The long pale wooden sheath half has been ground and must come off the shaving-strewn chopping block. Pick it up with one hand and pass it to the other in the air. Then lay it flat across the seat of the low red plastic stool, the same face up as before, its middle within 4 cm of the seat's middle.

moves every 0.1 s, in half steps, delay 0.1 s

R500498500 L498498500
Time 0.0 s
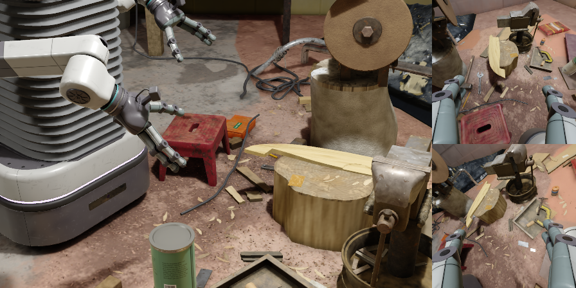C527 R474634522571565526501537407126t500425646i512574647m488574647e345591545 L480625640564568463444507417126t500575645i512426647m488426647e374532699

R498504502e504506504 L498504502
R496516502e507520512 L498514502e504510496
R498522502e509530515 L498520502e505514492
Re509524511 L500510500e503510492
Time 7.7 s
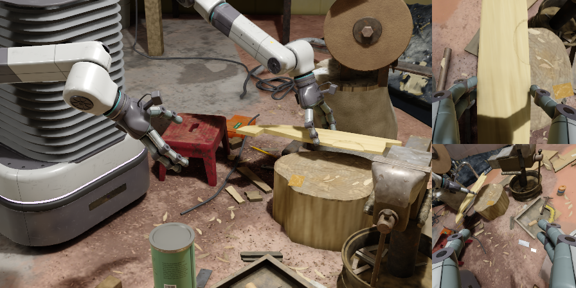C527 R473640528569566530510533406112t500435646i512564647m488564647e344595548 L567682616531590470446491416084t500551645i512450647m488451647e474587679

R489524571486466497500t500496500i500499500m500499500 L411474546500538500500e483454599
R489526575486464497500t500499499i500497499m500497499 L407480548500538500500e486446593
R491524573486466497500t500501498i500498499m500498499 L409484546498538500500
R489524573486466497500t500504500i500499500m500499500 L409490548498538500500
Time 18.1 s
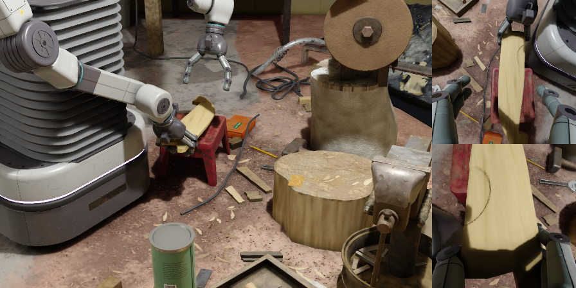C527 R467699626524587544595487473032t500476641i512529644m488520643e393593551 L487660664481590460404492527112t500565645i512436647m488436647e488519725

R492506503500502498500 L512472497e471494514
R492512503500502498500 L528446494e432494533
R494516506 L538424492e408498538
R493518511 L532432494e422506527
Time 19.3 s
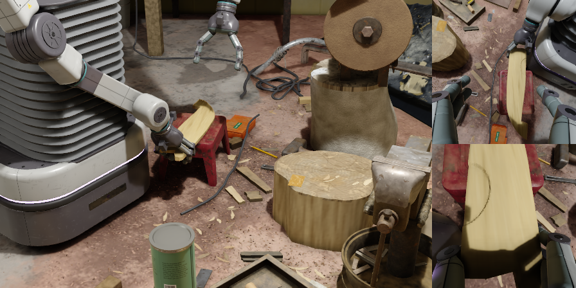C527 R465707630525587543595487471033t500474642i512528643m488520643e395591562 L495644663481590461404492527112t500565645i512436647m488436647e464518735

Rt500513498i500476493m500488498
Rt500506499i500489498m500495499
Rt500501500i500500501m500501500
Rt500500499i500501501
Rt500500499i500500501m500501500
Rt500499500i500499500m500501500
Rt500498500i500501499m500502500
Rt500489503i500509501m500515502
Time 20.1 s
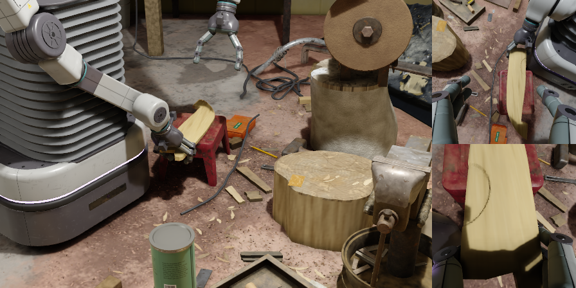C527 R465707630525587543595487471040t500471641i512532645m488524643e395591562 L495644663481590461404492527112t500565645i512436647m488436647e464518735

Rt500479503i500518501m500525502
Rt500472503i500525501m500531502
Rt500471500i500525500m500523501
Rt500476498i500519499m500515500
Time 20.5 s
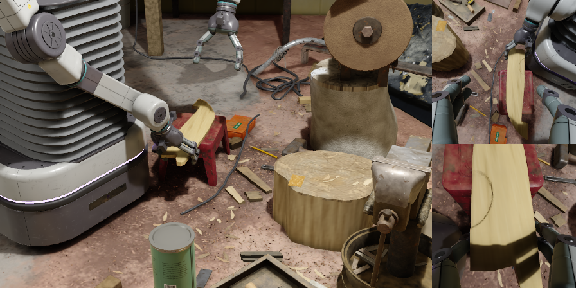C527 R465707630525587543595487471097t500442645i512557646m488555646e395591562 L495644663481590461404492527112t500565645i512436647m488436647e464518735

Rt500493500i500506500
Rt500502501i500499500m500503500
Rt500506501
Ri500497500
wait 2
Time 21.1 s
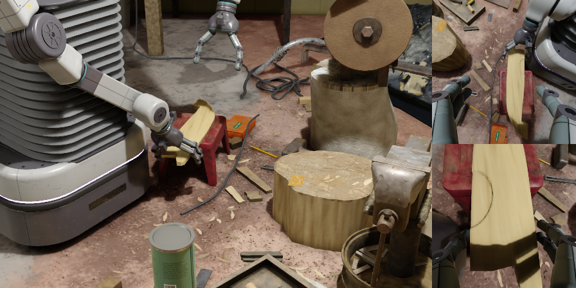C527 R465707630525587543595487471108t500437645i512562646m488562646e395591562 L495644663481590461404492527112t500565645i512436647m488436647e464518735

R497478492
R497456482
R498440470
R502432464e482504417
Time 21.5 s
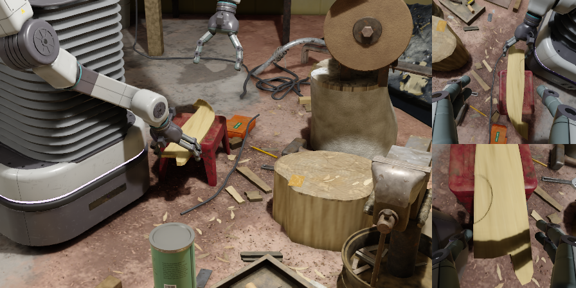C527 R465702628525587543595487471107t500437645i512561646m488562646e392593555 L495644663481590461404492527112t500565645i512436647m488436647e464519735

R514432445e496494412
R529436430e508486415
R537438423e513482419
R533444428500500500500e513480429
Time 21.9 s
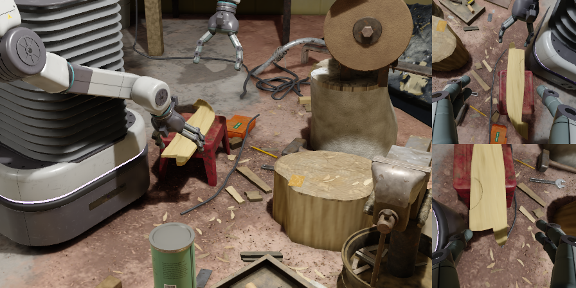C527 R469688615526587543595487471107t500437645i512561646m488562646e390592537 L495644663481590461404492527112t500565645i512436647m488436647e464518735

R526456442e512480445
R518468463
R509482481
hold
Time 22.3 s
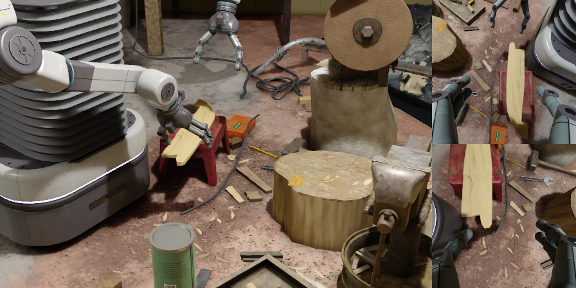C527 R474680604526587543595486471107t500437645i512561646m488562646e392589524 L495644663481590461404492527112t500565645i512436647m488436647e464518735

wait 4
R498498498
hold
hold
R500498500
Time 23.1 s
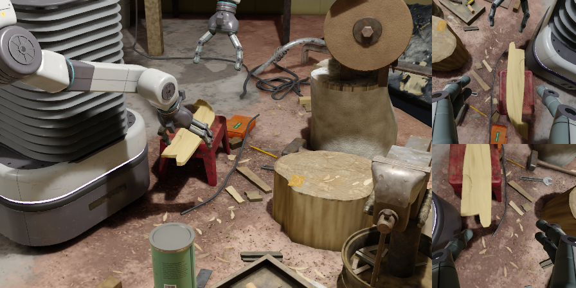C527 R474680604525587543595486471107t500437645i512561646m488562646e392588524 L495644663481590461404492527112t500565645i512436647m488436647e464518735

hold
hold
hold
hold
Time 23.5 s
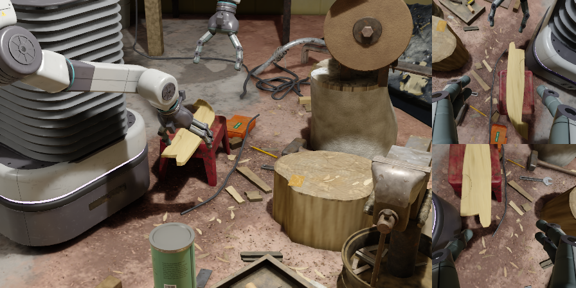C527 R474680604525587543595486471107t500437645i512561646m488562646e392588524 L495644663481590461404492527112t500565645i512436647m488436647e464518735

hold
hold
hold
hold
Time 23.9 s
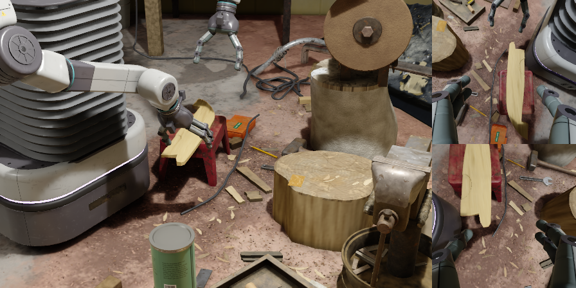C527 R474680604525587543595486471107t500437645i512561646m488562646e392588524 L495644663481590461404492527112t500565645i512436647m488436647e464518735

done
